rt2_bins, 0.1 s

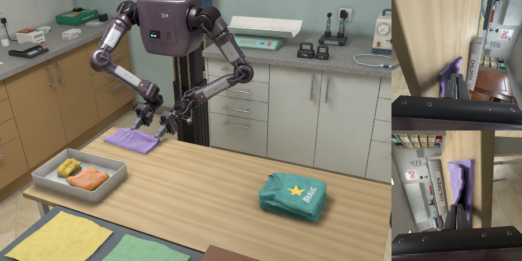R 390 -36 34, 94 -1 -33, -33 1 -94, 3. L 413 113 34, 93 -14 -34, 33 -5 94, 3. Base. Camera 1823 1126 985, -76 -44 -47, -47 88 -5

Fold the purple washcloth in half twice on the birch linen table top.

0 127 128 127 128 128 128 247 129 128 127 128 126 129 247 128 128 128
